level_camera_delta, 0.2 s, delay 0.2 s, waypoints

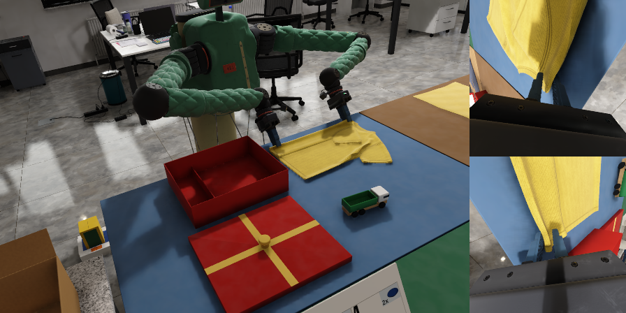R 98 736 1231, 27 77 -58, 33 -64 -70, 20. L 425 735 1388, 27 77 -58, -34 64 69, 20. Camera 761, -5 53 84, 99 10 0

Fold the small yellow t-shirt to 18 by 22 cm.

R498495504500500500511 L498496504500500500511
